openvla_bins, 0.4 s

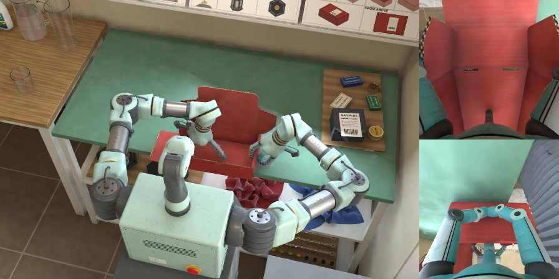R 180 70 1868, -41 48 78, -63 47 -62, 5, tips 0 -8 142, 5 0 140, -15 9 147. L -57 38 1914, -21 56 80, -26 -82 51, 142, tips 0 109 127, 96 -56 128, -97 -56 127. Base. Camera 1553, -1 -62 -79

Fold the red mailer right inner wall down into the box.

127 132 133 119 155 107 40 128 128 128 128 128 128 128 128 128 128 128 128 128 128 128 255 128 128 128 128 129 128 128 129 129 128 128 128
